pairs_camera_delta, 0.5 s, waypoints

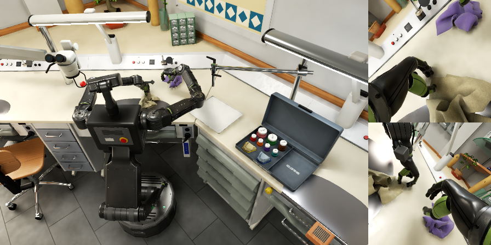R -139 -322 1889, -23 53 82, -80 -58 15, 28, tips 15 25 124, 24 68 125, 6 68 125, -10 40 66, -21 39 60. L -297 -238 1968, 6 69 72, -7 72 -69, 28, tips 15 -25 124, 24 -68 125, 6 -68 125, -10 -40 66, -22 -39 60. Base. Camera 1235, -6 -70 -71

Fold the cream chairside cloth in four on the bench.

R: position x=+0 y=+0 z=+0 grip=+1 thumb thumb_x=+0 thumb_y=+0 thumb_z=+0 index index_x=+0 index_y=+0 index_z=+0 middle middle_x=+0 middle_y=+0 middle_z=+0 little little_x=+0 little_y=+0 little_z=+0 | L: position x=+0 y=+3 z=+3 rotation rx=+0.1 ry=-0.1 rz=+0.1 grip=-25 thumb thumb_x=+1 thumb_y=-15 thumb_z=-2 index index_x=-1 index_y=+9 index_z=-2 middle middle_x=+0 middle_y=+8 middle_z=-2 ring ring_x=+0 ring_y=+0 ring_z=-5 little little_x=+2 little_y=+0 little_z=-4 | base forward=+0 left=+0 turn_left=+0.0
